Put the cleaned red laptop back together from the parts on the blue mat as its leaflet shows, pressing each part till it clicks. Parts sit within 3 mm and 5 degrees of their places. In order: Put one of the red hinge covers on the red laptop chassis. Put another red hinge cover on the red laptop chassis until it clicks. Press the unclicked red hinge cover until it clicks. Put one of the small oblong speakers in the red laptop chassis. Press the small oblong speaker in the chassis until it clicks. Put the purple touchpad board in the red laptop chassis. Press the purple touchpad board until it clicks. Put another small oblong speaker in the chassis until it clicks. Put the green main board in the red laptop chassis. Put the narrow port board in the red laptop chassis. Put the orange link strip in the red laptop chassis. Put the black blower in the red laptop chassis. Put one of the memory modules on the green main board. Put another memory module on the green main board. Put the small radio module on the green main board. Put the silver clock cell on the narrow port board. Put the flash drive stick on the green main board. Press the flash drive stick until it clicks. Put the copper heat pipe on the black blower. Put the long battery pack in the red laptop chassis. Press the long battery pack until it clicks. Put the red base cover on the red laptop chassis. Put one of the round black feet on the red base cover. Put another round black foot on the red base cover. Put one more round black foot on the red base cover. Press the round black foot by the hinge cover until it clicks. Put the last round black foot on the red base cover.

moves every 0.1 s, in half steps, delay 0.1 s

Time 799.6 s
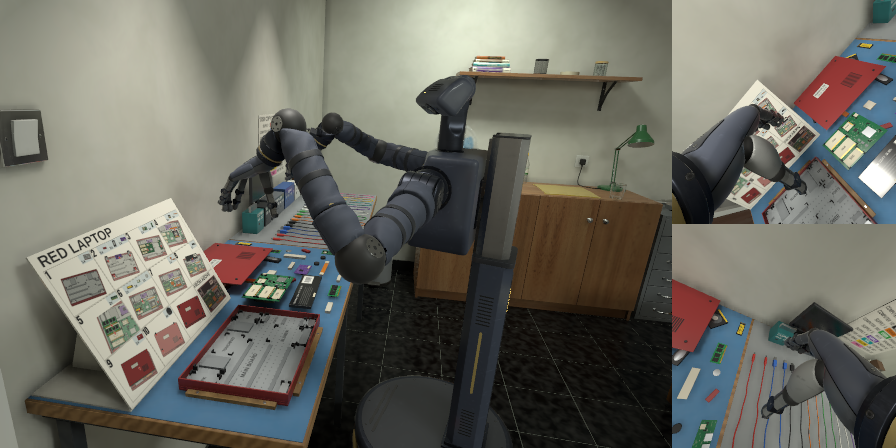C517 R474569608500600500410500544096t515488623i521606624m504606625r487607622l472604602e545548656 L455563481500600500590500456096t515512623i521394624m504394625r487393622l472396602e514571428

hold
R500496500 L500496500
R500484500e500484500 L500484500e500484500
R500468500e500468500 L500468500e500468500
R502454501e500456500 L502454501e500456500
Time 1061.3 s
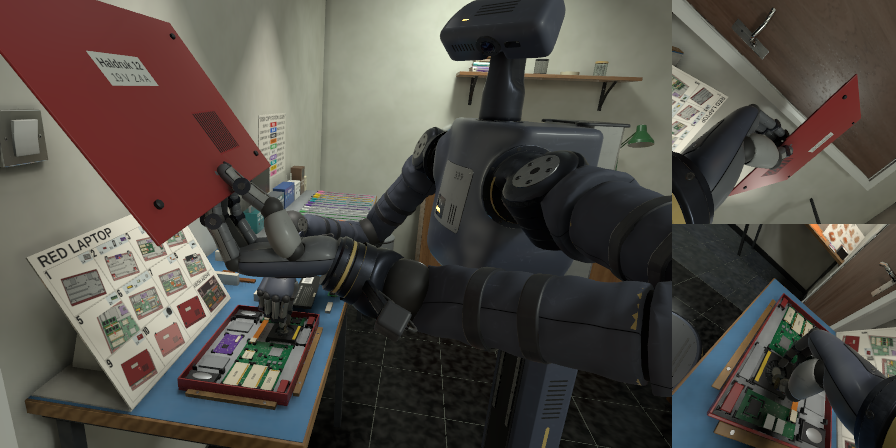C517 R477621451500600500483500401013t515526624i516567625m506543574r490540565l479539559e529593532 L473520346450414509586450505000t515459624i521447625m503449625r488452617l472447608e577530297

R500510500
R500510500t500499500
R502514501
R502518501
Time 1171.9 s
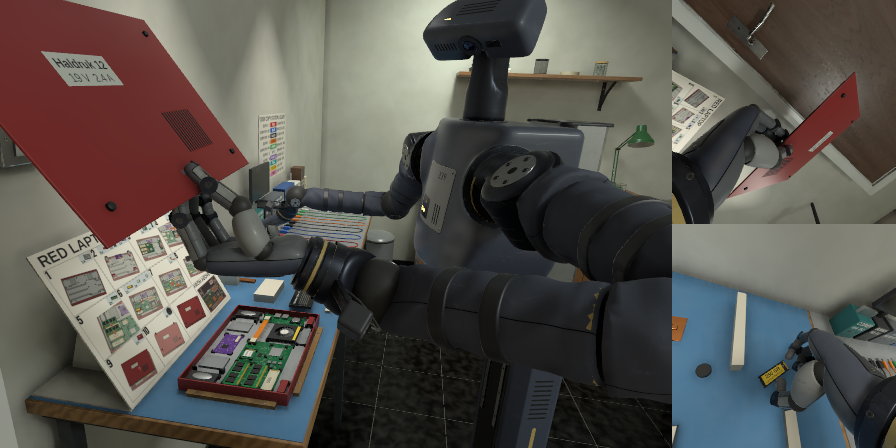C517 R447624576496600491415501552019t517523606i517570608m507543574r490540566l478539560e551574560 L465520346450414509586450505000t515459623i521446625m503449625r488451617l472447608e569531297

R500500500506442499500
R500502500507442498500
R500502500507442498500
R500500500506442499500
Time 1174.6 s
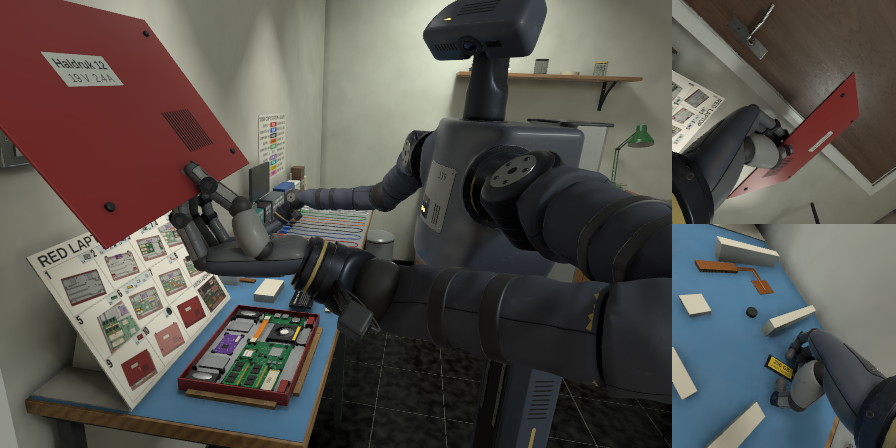C517 R446632575500600500406500467018t517523606i517570607m507543574r490540566l478539560e542571561 L465520346450414509586450505000t515459623i521446625m503449625r488451617l472447608e569531297

R502502501498500503500
Ri499501500
hold
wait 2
R500500500500500503500t500500501i499500501
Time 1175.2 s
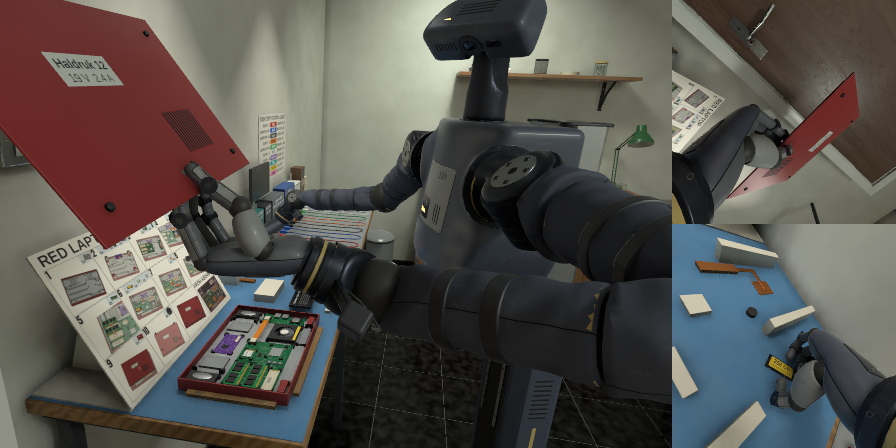C517 R447632575499600499406498466019t517523606i517571607m507543574r490540566l478539560e542572561 L465520346450414509586450505000t515459623i521446625m503449625r488451617l472447608e569531297

hold
hold
hold
hold
hold
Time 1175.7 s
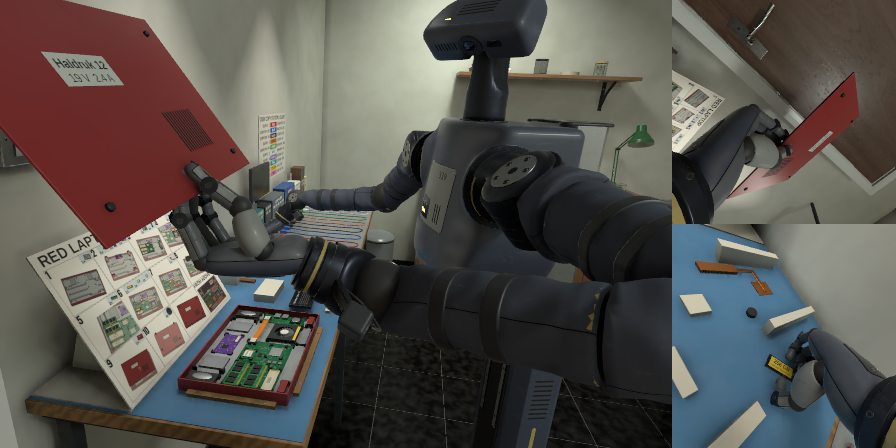C517 R447632575497600499406497467018t517523606i517571608m507543574r490540566l478539560e543572561 L465520346450414509586450505000t515459623i521446625m503449625r488451617l472447608e569531297

hold
Rt501505500i501495500
hold
Ri501495500
Ri500495500
Ri500495500
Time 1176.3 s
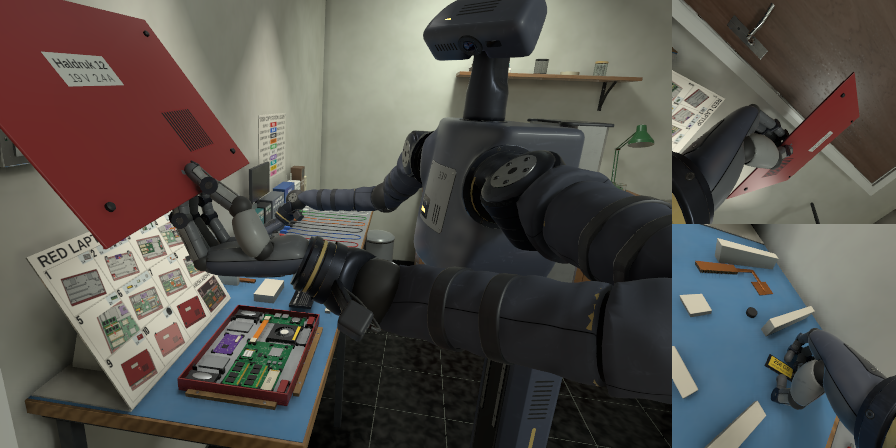C517 R447632575497600499406497466011t517528606i518565608m507543574r490540566l478539560e543572561 L465520346450414509586450505000t515459623i521446625m503449625r488451617l472447608e569531297

Rt500502500i501495500
R500502500t500503500i501495500
Rt500501500i500499500
Rt500502499i500497498m500500499r500500499l501500499
R500504500t500504498i501495497m500500497r500500497l501500497
hold
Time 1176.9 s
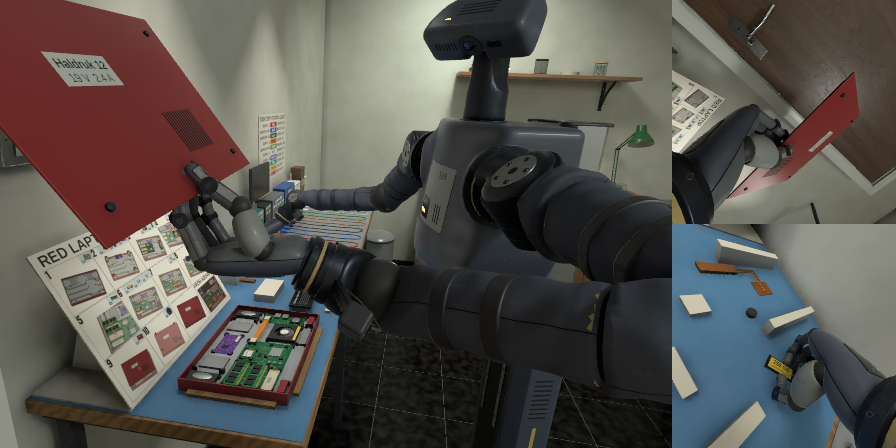C517 R447632575497600499406497467008t518529607i518562608m507543573r490540566l479539559e543572561 L465520346450414509586450505000t515459623i521446625m503449625r488451617l472447608e569531297

Rm500500497r500500497l501500497
Rm500500497r500500497l501500498
hold
Rm500500497r500500497l500500498
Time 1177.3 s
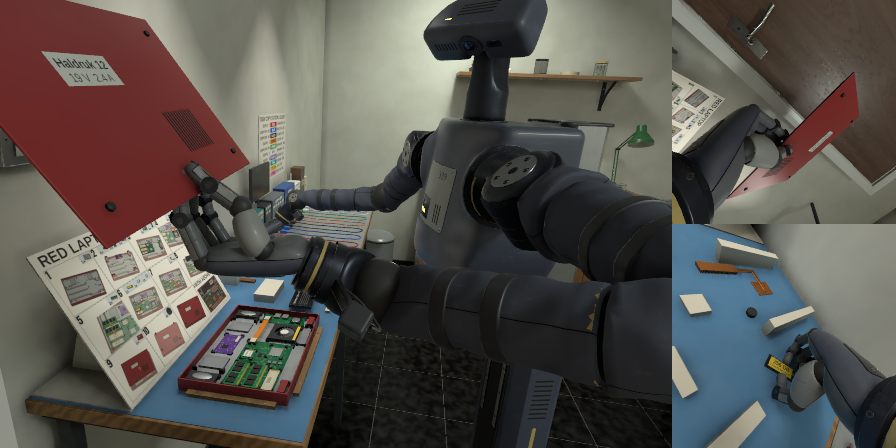C517 R447632575497600499406497467008t518530607i518562608m507543569r490540562l479539556e543572561 L465520346450414509586450505000t515459623i521446625m503449625r488451617l472447608e569531297

R500496500
R498484499m500500497r500501497l500500498 Lt502461476
R501470488
R506460469501502498500m500500497r500501498l500501498
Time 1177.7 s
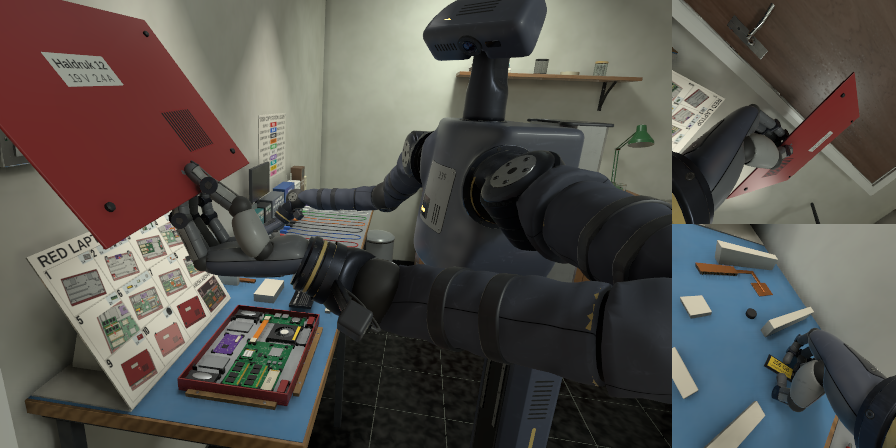C517 R446629575497600499406497467008t518530607i518562608m507544566r490540559l479540554e544570562 L465520346450414509586450505000t515459623i521446625m503449625r488451617l472447608e569531297

R508458443500506497500
R511462420498508499500
R513470404500508500500m500501499r500501499l500501499
R513476397500508497500
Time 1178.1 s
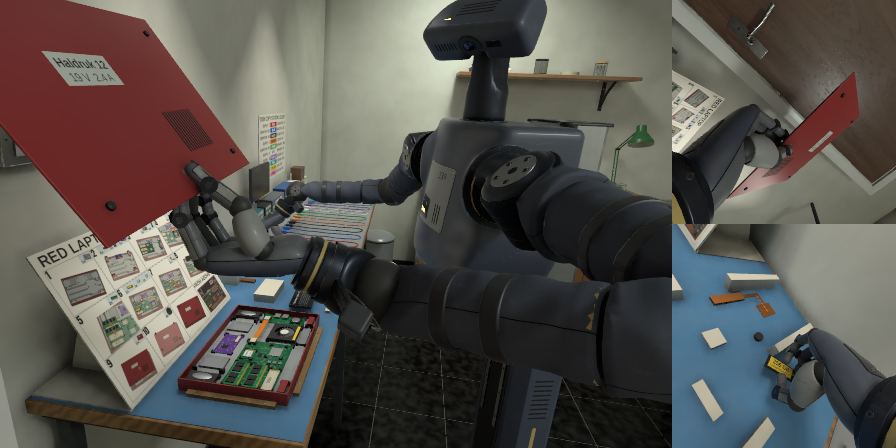C517 R449621561498600499404498471008t518530607i518562608m507544564r490541557l478541552e551566565 L465520346450414509586450505000t515459623i521446625m503449625r488451617l472447608e569531297

R515480395500510497500
R515484395500510497500r499501499
R514488393498510499500
R513488394498510499500
